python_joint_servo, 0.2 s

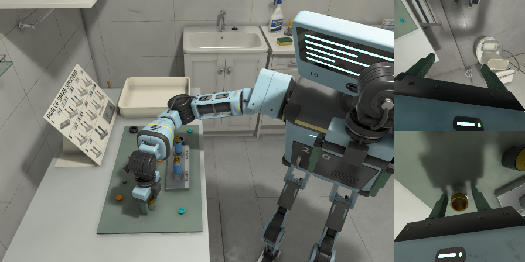R joints 65 70 -38 93 74 -92 -86, 466 -504 32, 0 0 -100, -98 -20 0, 56. L joints 150 10 -76 76 119 -115 76, 431 23 450, 0 0 -100, 0 100 0, 110. Torso joints 398. Base. Camera 931 -19 912, -65 -40 -64, -52 85 0
right.servo_j([1.129, 1.222, -0.668, 1.632, 1.298, -1.602, -1.500])
right.gripper.move(0.056)
left.servo_j([2.623, 0.176, -1.325, 1.320, 2.081, -2.004, 1.331])
left.gripper.move(0.110)
torso.move(0.398)
base.move(0.000, 0.000, 0.000)

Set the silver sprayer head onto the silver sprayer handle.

right.gripper.move(0.030)
